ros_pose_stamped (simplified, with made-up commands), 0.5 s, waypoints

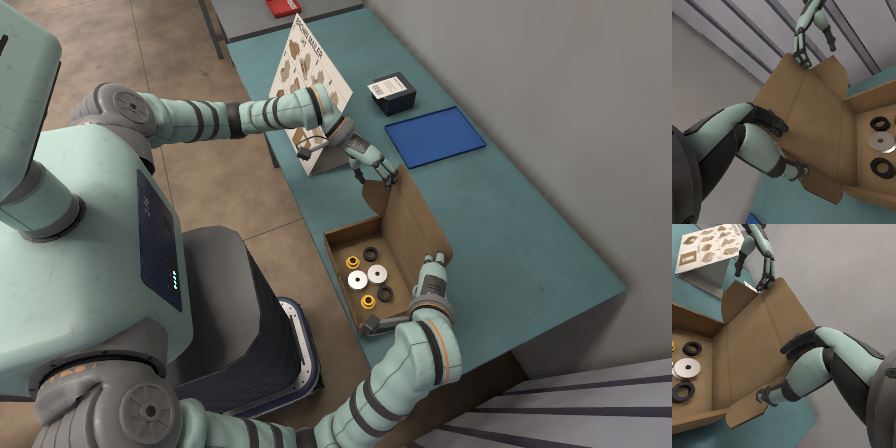R 483 -151 1024, 23 22 -95, 62 72 32, 60, tips 15 4 105, 18 75 106, 3 76 105. L 484 90 1024, 23 -23 -95, -62 72 -32, 52, tips 13 -7 105, 18 -71 105, 4 -73 105. Base. Camera 277 -294 1589, 14 48 -87, 94 -33 -3
right_pose: {position: {x: 0.4826, y: -0.1508, z: 1.0236}, orientation: {x: 0.345, y: 0.925, z: 0.147, w: 0.069}}
right_gripper: {position: 0.0596}
right_thumb: {thumb_x: 0.0149, thumb_y: 0.0036, thumb_z: 0.1050}
right_index: {index_x: 0.0177, index_y: 0.0754, index_z: 0.1056}
right_middle: {middle_x: 0.0032, middle_y: 0.0762, middle_z: 0.1055}
left_pose: {position: {x: 0.4838, y: 0.0899, z: 1.0237}, orientation: {x: -0.345, y: 0.924, z: -0.149, w: 0.071}}
left_gripper: {position: 0.0521}
left_thumb: {thumb_x: 0.0133, thumb_y: -0.0072, thumb_z: 0.1048}
left_index: {index_x: 0.0179, index_y: -0.0711, index_z: 0.1052}
left_middle: {middle_x: 0.0037, middle_y: -0.0726, middle_z: 0.1049}
base: {forward: 0.0000, left: 0.0000, turn_left: 0.000}

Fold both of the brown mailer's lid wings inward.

right_pose: {position: {x: 0.4978, y: -0.2062, z: 1.0228}, orientation: {x: 0.449, y: 0.875, z: 0.166, w: -0.076}}
right_gripper: {position: 0.0603}
right_thumb: {thumb_x: 0.0136, thumb_y: 0.0031, thumb_z: 0.1047}
right_index: {index_x: 0.0177, index_y: 0.0755, index_z: 0.1056}
right_middle: {middle_x: 0.0033, middle_y: 0.0759, middle_z: 0.1055}
left_pose: {position: {x: 0.4986, y: 0.1446, z: 1.0225}, orientation: {x: -0.449, y: 0.875, z: -0.164, w: -0.076}}
left_gripper: {position: 0.0599}
left_thumb: {thumb_x: 0.0124, thumb_y: -0.0030, thumb_z: 0.1047}
left_index: {index_x: 0.0179, index_y: -0.0756, index_z: 0.1052}
left_middle: {middle_x: 0.0033, middle_y: -0.0760, middle_z: 0.1055}
base: {forward: 0.0000, left: -0.0001, turn_left: 0.000}
